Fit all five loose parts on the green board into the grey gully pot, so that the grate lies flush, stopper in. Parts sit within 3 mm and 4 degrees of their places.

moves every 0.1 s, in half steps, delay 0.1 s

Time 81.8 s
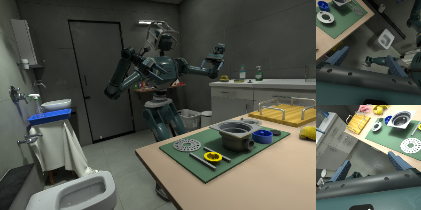C512 R507508455578563502477530407110e424524491 L588503523443566451422476558110e625514609

hold
B502499498
B506495492
B511489484
B517482475
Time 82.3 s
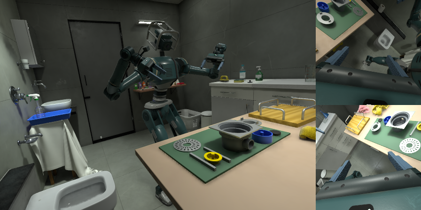C512 R506507453578563500476530408110e424524490 L587503521442566451423476559110e625514607

B522477468
B527473461
B530469455
B533465451
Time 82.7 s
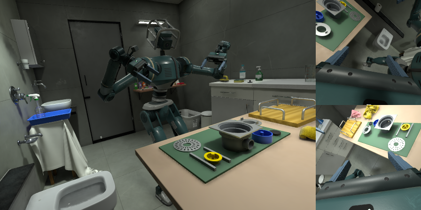C512 R493508440577563493467530411110e416524486 L581503499438566457429476567110e627514583

B535462447
B537461445
B538461444
B537461445
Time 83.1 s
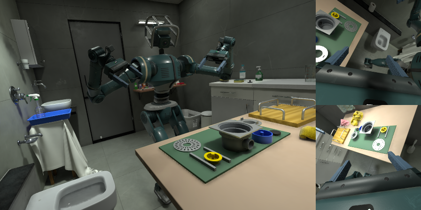C512 R470508422575563481453530417110e402524479 L567503466432566468441476577110e626514544

B536462446
B534464449
B531467453
B528471458
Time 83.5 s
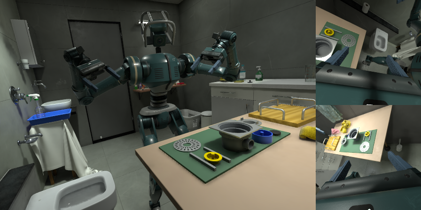C512 R446508407572563469441530425110e387524475 L547503436428566479453476585110e618514503

B524476465
B519481472
B514486480
B508492488
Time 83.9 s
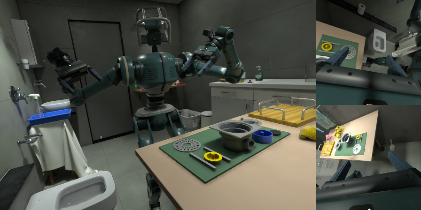C512 R429508400568563462434530431110e376524473 L533503419426566486462476589110e609514476

hold
hold
hold
hold
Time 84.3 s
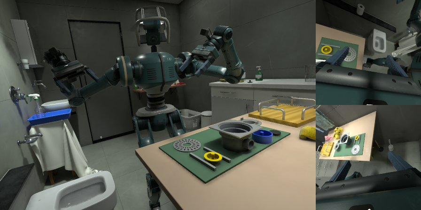C512 R427508400568563461433530432110e374524473 L531503417426566487463476590110e607514471

hold
hold
hold
E504500
E524501
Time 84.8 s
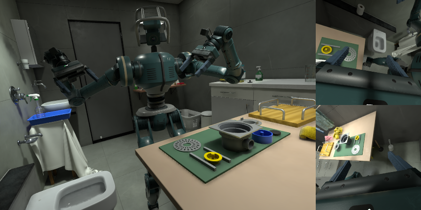C512 R427508400568563461433530432110e374524473 L531503417426566487463476590110e607514472

E554502
E584504
E601505
E596504
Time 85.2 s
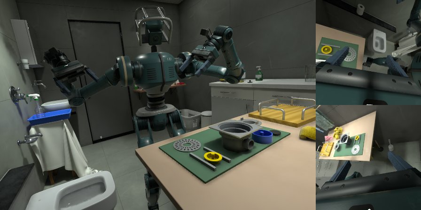C512 R427508400568563461433530432110e374524473 L531503417426566487463476590110e607514472

E571503
hold
hold
hold
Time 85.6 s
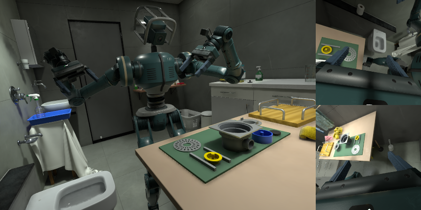C512 R427508400568563461433530432110e374524473 L531503417426566487463476590110e607514472

hold
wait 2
L503502499500498500460
L514510497502492497460
L526518493506482494460
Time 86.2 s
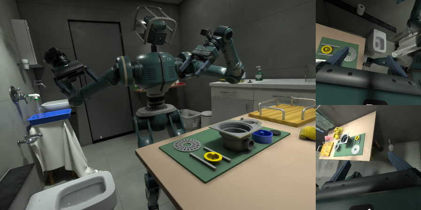C512 R427508400568563461433530432110e374524473 L532503417426566486462476589106e607514472

L541530489509474489460
L552538486512468489460
L555540486513466487460
L553540485512466486460
